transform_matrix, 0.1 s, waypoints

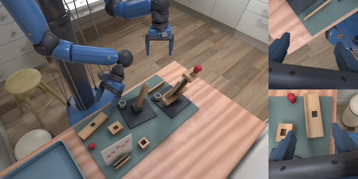R 378 -181 899, -2 -69 -72, -100 2 1, 76. L 455 142 1020, 11 -3 -99, -86 -50 -8, 94. Base. Camera 742 -450 1542, -37 51 -78, 81 59 0
right matrix: -0.005 -1.000 -0.017 0.378 -0.721 0.015 -0.693 -0.181 0.693 0.008 -0.721 0.899; gripper: 0.076
left matrix: 0.497 -0.861 0.111 0.455 -0.864 -0.503 -0.034 0.142 0.084 -0.079 -0.993 1.020; gripper: 0.094
base: 0.000 0.000 0.000

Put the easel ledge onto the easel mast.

right matrix: -0.038 -0.998 -0.041 0.379 -0.723 0.056 -0.689 -0.186 0.690 0.003 -0.724 0.892
left matrix: 0.494 -0.862 0.112 0.455 -0.865 -0.500 -0.031 0.142 0.083 -0.081 -0.993 1.020
